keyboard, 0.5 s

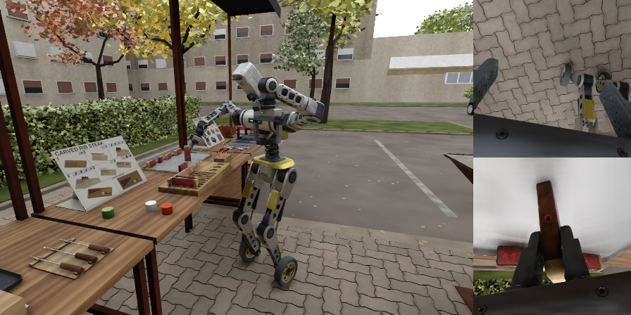R -357 429 1856, -49 85 -16, 31 0 -95, 19. L 121 195 1036, 0 100 0, -66 0 75, 110. Base. Camera 518, 0 26 97, 100 1 0

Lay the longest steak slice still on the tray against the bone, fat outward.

R> a1 r64 w1 k4 e4 l2 x3
